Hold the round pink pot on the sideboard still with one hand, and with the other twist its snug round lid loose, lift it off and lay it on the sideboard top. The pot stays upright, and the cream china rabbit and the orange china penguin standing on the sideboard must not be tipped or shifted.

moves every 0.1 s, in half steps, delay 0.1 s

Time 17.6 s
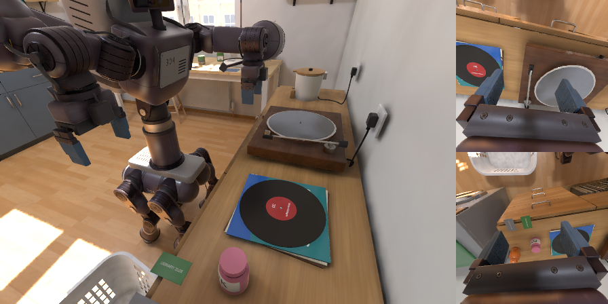C534 R431558341500600500537500593094e351485361 L518566430499600500538500593094e548531510

hold
R501500496493498502500
R503502490485496503500
R508506481474492507500
R512508473463488511500
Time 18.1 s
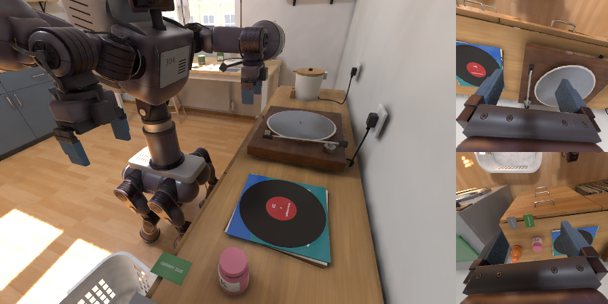C534 R431558339498600493536507593094e352484361 L518566430499600500538500593094e548531510

R515510466452484515500
R517512460446480518500
R518514456444478518500e547508458
R520516457444476518500
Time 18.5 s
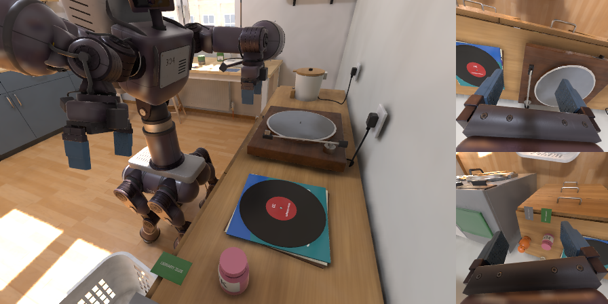C534 R434560332489591459521542588094e359483356 L518566430499600500538500593094e548531510

R518516463452478515500
R515512476464482512500
R510510482474486510500e540494483
R508508484478488508500e544480490
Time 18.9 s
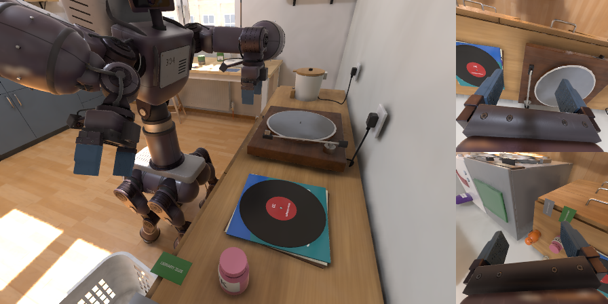C534 R438563325488572432503569573094e368486348 L518566430499600500538500593094e548531510

R510510485480490509500e543486489
R514512480474486510500e539512478
R520520470462476515500
R525524463451468522500
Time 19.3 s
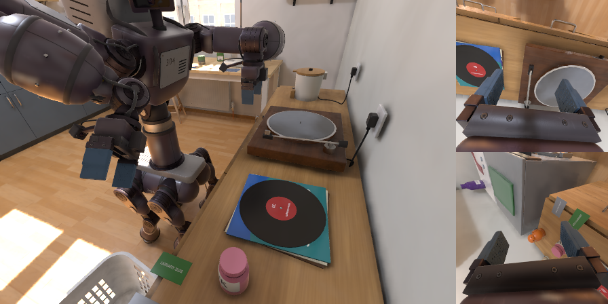C534 R440565321491558419490580559094e376484344 L518566430499600500538500593094e548531510

R528530463447464524500
R532532464447462524500
R534532465448462525500
R534532468450460526500
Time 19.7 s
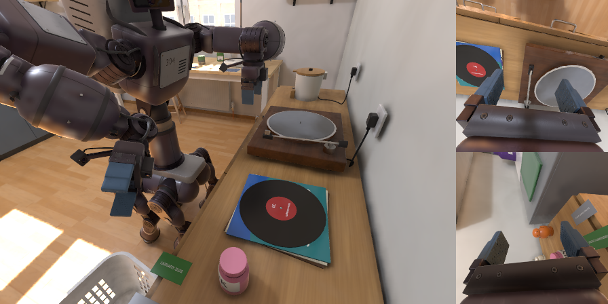C534 R445571314505529404467591526094e384498335 L518566430499600500538500593094e548531510

R535536470452458527500
R537538474453456529500
R537540476456454528500
R538540479456452528500
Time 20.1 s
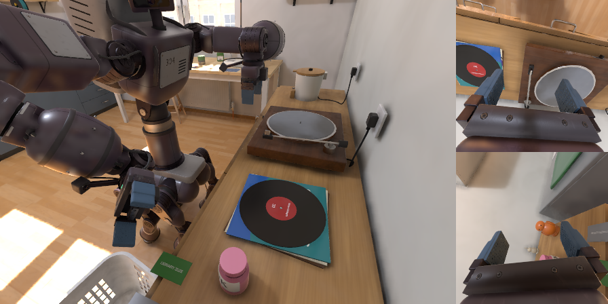C534 R452578308531500405447583483094e387512330 L518566430499600500538500593094e548531510

R539542481457452530500
R541544485459452531500
R541544487462450531500
R539544491463450532500
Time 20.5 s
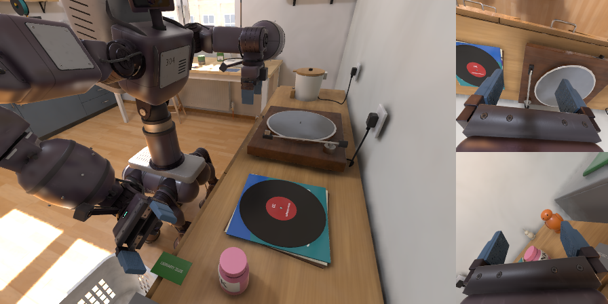C534 R462588303566483427446556437094e387520329 L518566430499600500538500593094e548531510

R540542492465450530500
R541544495466450532500
R540544499469448531500
R537542502470450530500
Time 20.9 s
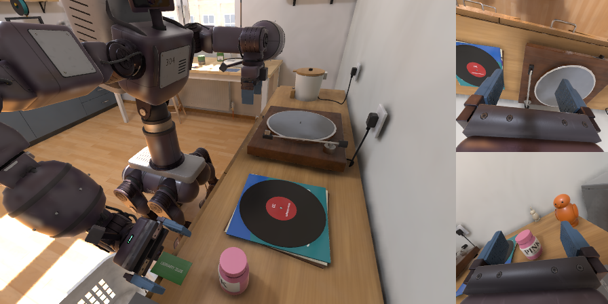C534 R470597302591487460465527410094e388526328 L518566430499600500538500593094e548531510

R533536504473454527500
R527532504478460523500
R522528505482466522500
R519522505486472517500
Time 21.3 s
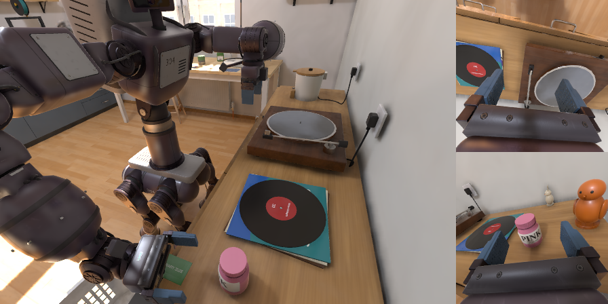C534 R476604303599499489489508401094e390530328 L518566430499600500538500593094e548531510

R515514504490480512500
R509510502494488508500
hold
hold
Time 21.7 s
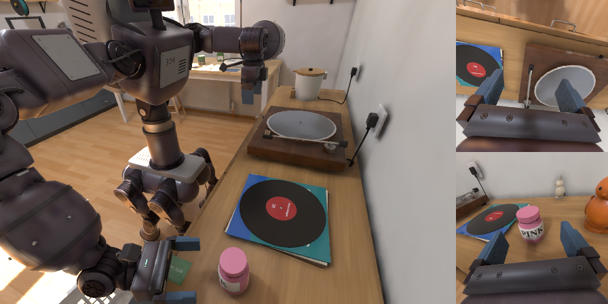C534 R479607303600509504504500400094e393531327 L518566430499600500538500593094e548531510

hold
R518512507
R537526512
R560534515
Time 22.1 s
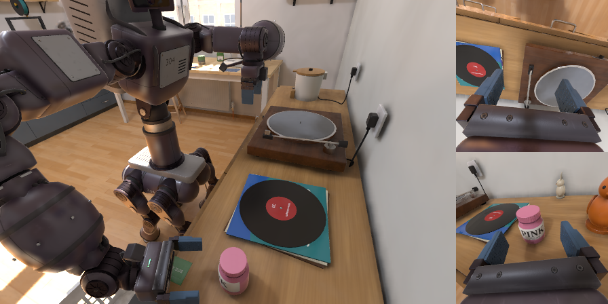C534 R481609304599509505505500400094e393532327 L518566430499600500538500593094e548531510

R569532513
R566522511e541536500
R555512506
R539504503
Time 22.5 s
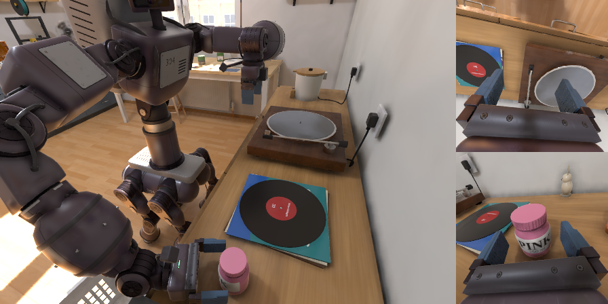C534 R494615306599509505505500400094e400541327 L518566430499600500538500593094e548531510

R526502503
R513500500
hold
hold
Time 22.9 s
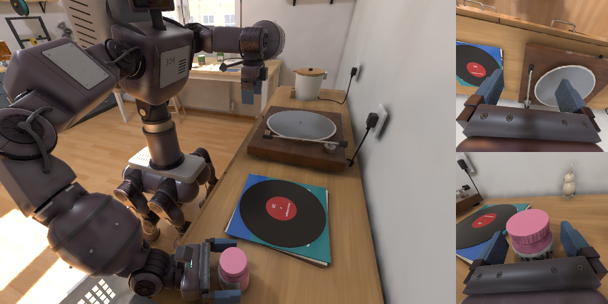C534 R499615307599509505505500400094e404543327 L518566430499600500538500593094e548531510

R500498500501500498460
hold
hold
hold
hold
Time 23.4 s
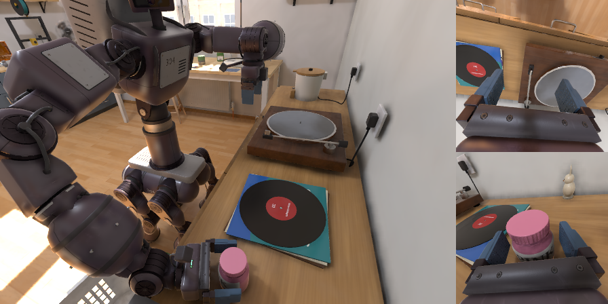C534 R499615307600508505505500400083e404544327 L518566430499600500538500593094e548531510

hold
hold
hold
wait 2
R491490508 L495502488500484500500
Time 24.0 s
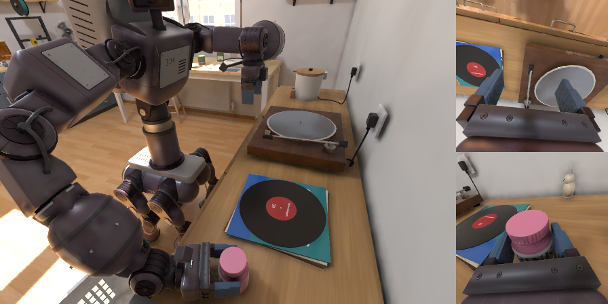C534 R499615307600508505505500400065e404544327 L518566430499600500538500593094e548531510

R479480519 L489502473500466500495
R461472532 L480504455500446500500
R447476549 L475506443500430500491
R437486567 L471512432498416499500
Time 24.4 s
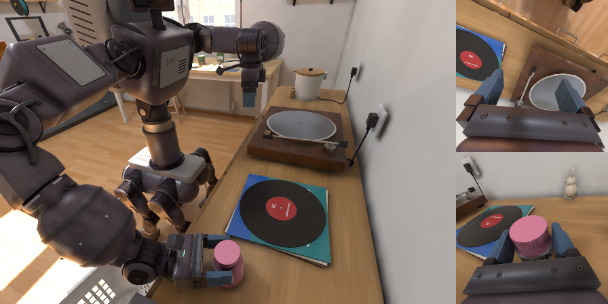C534 R493611312600508504504500400067e400539327 L515566423499600501510500600094e547531504

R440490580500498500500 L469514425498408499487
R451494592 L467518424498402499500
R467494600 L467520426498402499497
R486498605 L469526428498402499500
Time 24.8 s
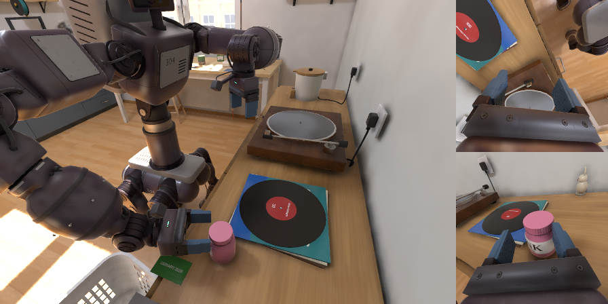C534 R483609329600508505505500400068e392531328 L508570408499600500446499584078e541532490

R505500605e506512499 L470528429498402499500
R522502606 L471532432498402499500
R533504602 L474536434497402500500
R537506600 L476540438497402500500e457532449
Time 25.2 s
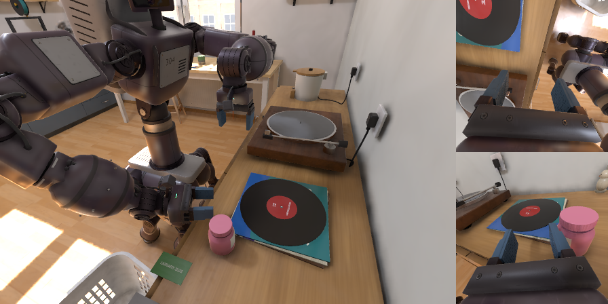C534 R485609351600508505505500400054e392534328 L502576394500600501404500529078e532535476

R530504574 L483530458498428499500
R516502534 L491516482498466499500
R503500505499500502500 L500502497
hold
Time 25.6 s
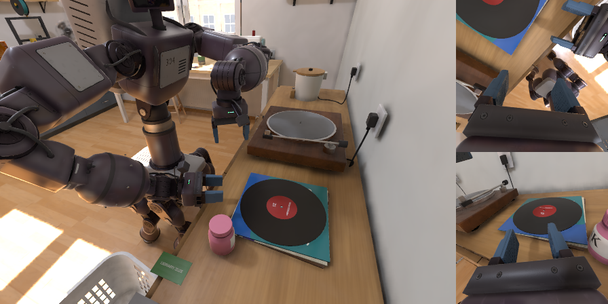C534 R490610363600508505505500400054e396542328 L498581386500600500401500488078e525539468

hold
R484498492500500500509 L500500500500500500500
R466494482500500500521
R451492462
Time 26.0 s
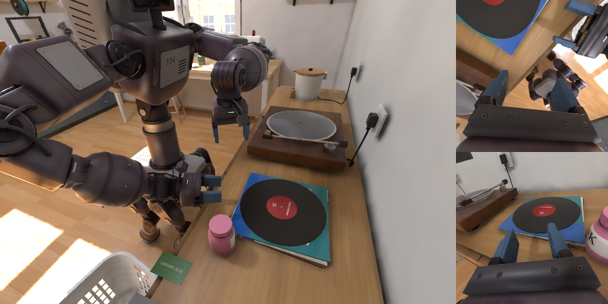C534 R489610362599509505505500400054e395541328 L499581386500600500401500488078e525540468

R447494441500500500525
R452496427
R461494421500500500508
R468494419
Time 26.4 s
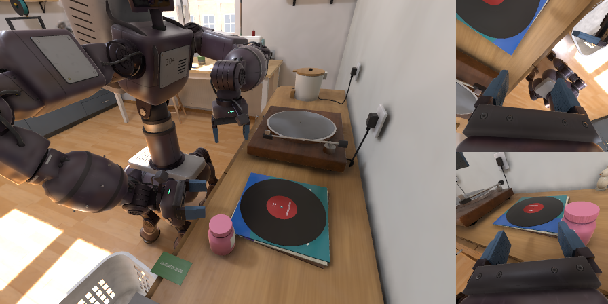C534 R477608350599509505505500400093e389532328 L498581387500600500401500488078e526539468

R475496417
R481498425
R489498434
R497498451
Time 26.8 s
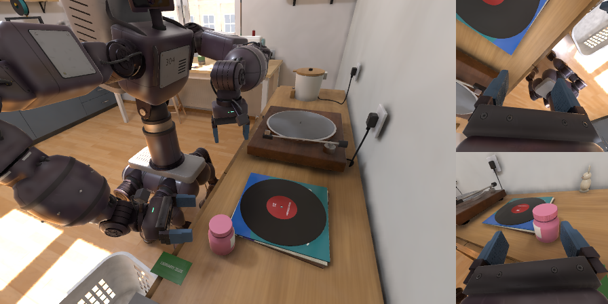C534 R472607334599509505505500400094e387526329 L498581387500600500401500488078e525539468

R501498464
R501500483500500500500
R499500494
hold
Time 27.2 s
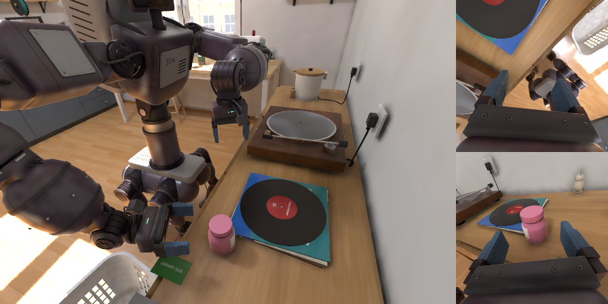C534 R472607327599509505505500400094e387525329 L498581387500600500401500488078e525539468

hold
R517514501
R539530503
R560536505e534552494
R569534505
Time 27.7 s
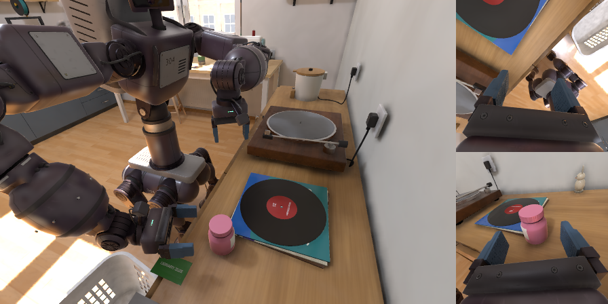C534 R475610328599509505506500400094e389529328 L498581387500600500401500488078e525539468

R566522505
R553512505
R539504503
R526502503
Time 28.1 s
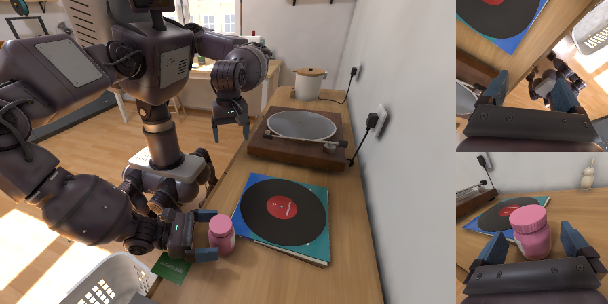C534 R488615328599509506506500400094e395538327 L498581387500600500401500488078e526540468

R514500501
hold
hold
R498500499500500500460
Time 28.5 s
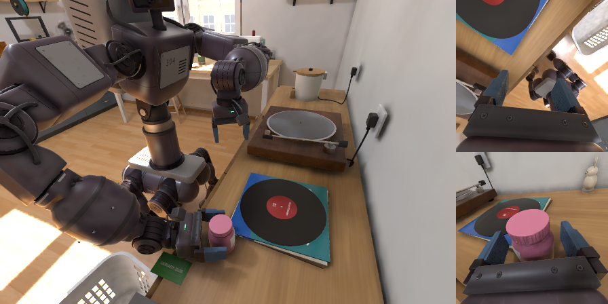C534 R492615329599509506506500400094e397540327 L498581387500600500401500488078e526540468

hold
hold
hold
hold
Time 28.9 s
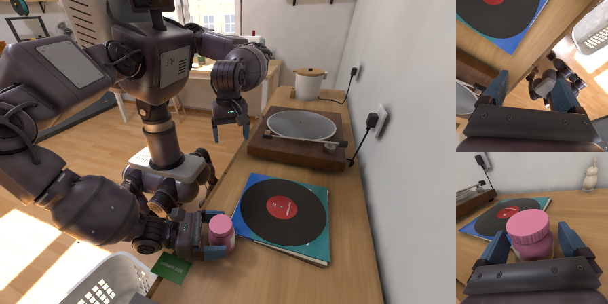C534 R492615328599509506506500400080e397540327 L498581387500600500401500488078e526540468

hold
hold
hold
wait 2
R493488502 L498500496500490500500
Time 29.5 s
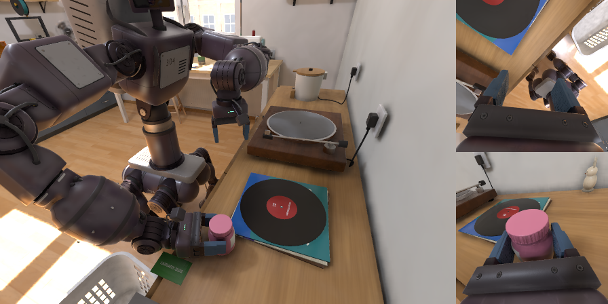C534 R492615328599509505506500400065e397540327 L498581387500600500401500488078e526540468

R484474507 L496500492500478500500
R473466527 L493500486500470500500
R467472553 L493504484500466500500
R475484578 L492510478500462500500
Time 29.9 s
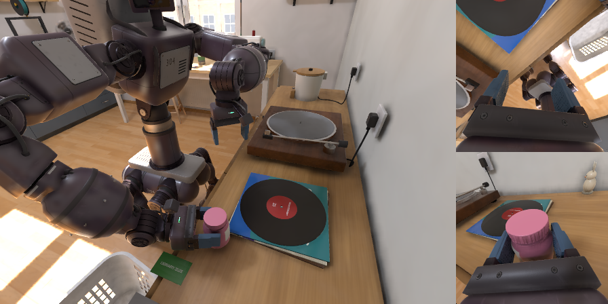C534 R488611332599509505505500400065e394535327 L498581385500600500404500472078e524540467

R491492593 L489512475500462500500
R507498602 L489516475497462500500
R516500601e514534501 L492522478497462500500
R525504598e524544502 L494528482500464500500
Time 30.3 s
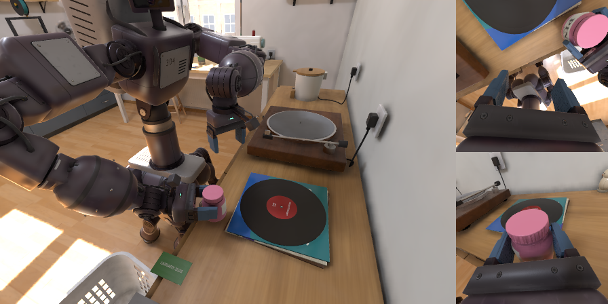C534 R487609351599509505505500400065e392536328 L495584380500600500415500447078e520541463

R531506595 L493532484500464500500
R528512583 L493538486500464500500
R527512568 L498540490500462500500
R518516551 L498540493497464500500
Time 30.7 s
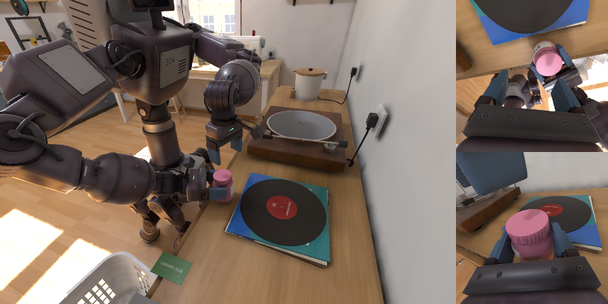C534 R493611368599509505505500400065e397546328 L494590377500600501430500429078e516544460

R513520534 L498540496497468500500
R506520515 L500536497500476500500
R501514506 L498528499500486500500
R497506500 L498514499
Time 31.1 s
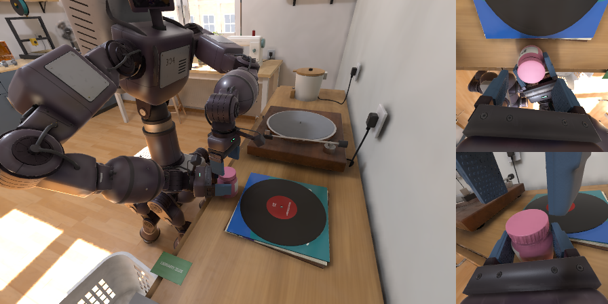C534 R496615376599509506506500400065e400554330 L494599376500600500449500414078e514549460

hold
R500502500
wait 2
L502504501
L502510501
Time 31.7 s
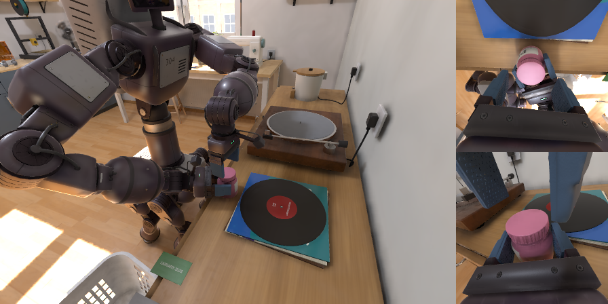C534 R496615376599509506506500400065e400555330 L494600376500600500450500414078e513550460

L502516501
L501520498
L501524498
L501528498
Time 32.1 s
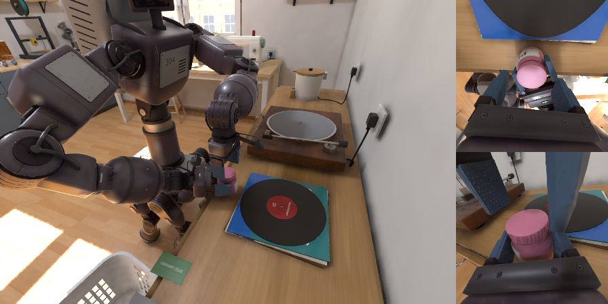C534 R496615376599509506506500400065e400555330 L494603376500600500450500414078e513551460

L500524500
L500518500
L500510500
hold
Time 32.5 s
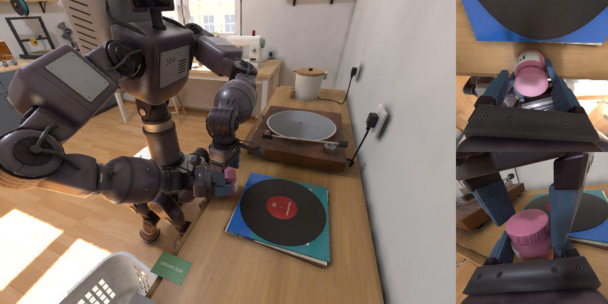C534 R496615376599509506506500400065e400555330 L494607376500600500450500414078e512554460

hold
L500500500500500500467
hold
hold
hold
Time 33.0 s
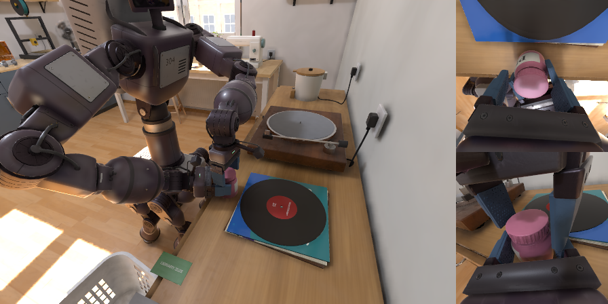C534 R496615376599509506506500400065e400555330 L494608376500600500450500414078e512554460

hold
hold
hold
hold
L500498497500486500500
